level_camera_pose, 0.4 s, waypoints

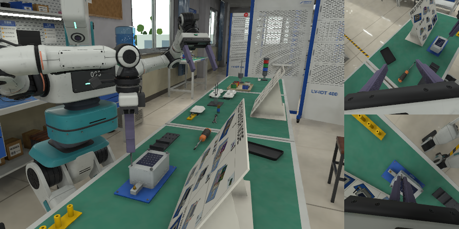R -118 302 668, 0 100 0, -18 0 98, 8. L 134 116 1057, 26 76 -59, -91 0 -41, 94. Base. Camera 427, 0 29 96, 100 -1 0
R471576417500600500482500598008 L533529514526576441409500459094 B500500500

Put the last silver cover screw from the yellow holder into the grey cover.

R470583417501600500482500598000
